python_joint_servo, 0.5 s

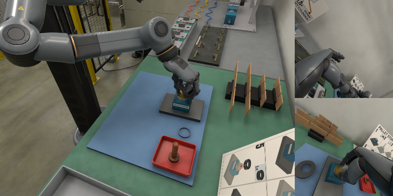R joints -2 61 -23 117 17 -68 72, 513 -376 956, 1 0 -100, 87 -48 1, 23, tips 17 27 123, 25 65 125, 6 67 125, -14 43 56. L joints -29 64 -11 120 4 38 137, 423 214 1155, 4 -99 17, -100 -4 0, 96, tips 17 13 122, 29 -106 124, 6 -107 125, -18 -107 121. Torso joints 780. Base. Camera 446 -858 1379, -9 72 -69, 99 10 -3
right.servo_j([-0.035, 1.067, -0.409, 2.039, 0.297, -1.190, 1.265])
right.gripper.move(0.023)
right.move_thumb(0.017, 0.027, 0.123)
right.move_index(0.025, 0.065, 0.125)
right.move_middle(0.006, 0.067, 0.125)
right.move_ring(-0.014, 0.043, 0.056)
left.servo_j([-0.509, 1.114, -0.194, 2.100, 0.078, 0.655, 2.392])
left.gripper.move(0.096)
left.move_thumb(0.017, 0.013, 0.122)
left.move_index(0.029, -0.106, 0.124)
left.move_middle(0.006, -0.107, 0.125)
left.move_ring(-0.018, -0.107, 0.121)
torso.move(0.780)
base.move(0.000, 0.000, 0.000)

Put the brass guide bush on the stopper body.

right.servo_j([-0.034, 1.085, -0.382, 2.072, 0.334, -1.225, 1.255])
right.gripper.move(0.030)
right.move_thumb(0.016, 0.023, 0.123)
right.move_index(0.025, 0.069, 0.125)
right.move_middle(0.006, 0.071, 0.125)
left.servo_j([-0.510, 1.114, -0.193, 2.101, 0.078, 0.655, 2.392])
